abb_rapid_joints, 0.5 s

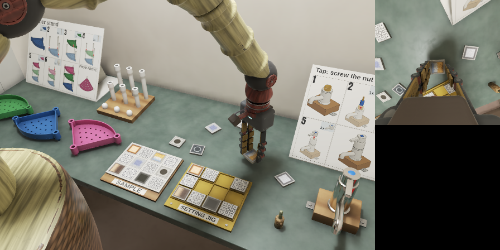R joints 54 52 26 66 0 35 -2, 437 -554 59, 0 0 -100, -79 -61 0, 43. Torso joints 429. Camera -285 -439 773, 76 9 -64, 7 -100 -6
MoveAbsJ [53.8,52.2,26.1,65.9,0.3,35.1,-1.9], vmax, fine, tool0;
g_MoveTo 43.4;
Set_torso [428.8];

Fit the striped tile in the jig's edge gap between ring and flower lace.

MoveAbsJ [54.2,46.2,30.1,73.2,0.5,30.5,-49.4], vmax, fine, tool0;
g_MoveTo 38.5;
